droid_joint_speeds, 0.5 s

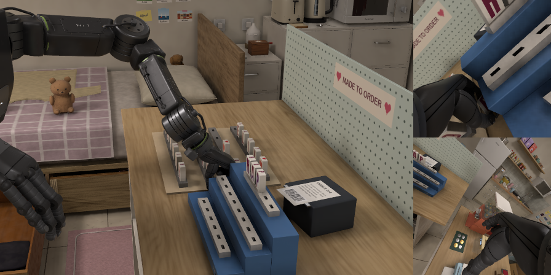R joints -60 76 87 126 86 -81 22, 379 -424 303, 0 0 -100, 100 0 0, 81, tips 13 -10 103, 18 89 104, 3 90 105, -11 90 102, -24 88 86. L joints 85 42 -117 95 38 -58 99, 574 223 13, 0 0 -100, -95 -32 0, 24, tips 13 -13 105, 13 -64 105, 5 -36 60, -8 -34 54, -18 -33 48. Torso joints 766. Base. Camera 650 -930 627, -9 92 -38, 99 10 1

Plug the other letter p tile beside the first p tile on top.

[0.00, 0.00, 0.00, 0.00, 0.00, 0.00, 0.00, 0.00, 0.000, 0.000, 0.000, 0.000, 0.000, 0.000, 0.000, 0.000, 0.000, 0.000, 0.000, 0.000, 0.000, 0.000, 0.000, 0.00, 0.00, 0.00, 0.00, 0.00, 0.00, 0.00, 0.88, -0.001, -0.002, 0.000, 0.000, 0.000, 0.000, 0.000, 0.000, -0.009, 0.000, 0.000, -0.005, 0.001, 0.000, -0.006, 0.000, 0.000, 0.000, 0.000]
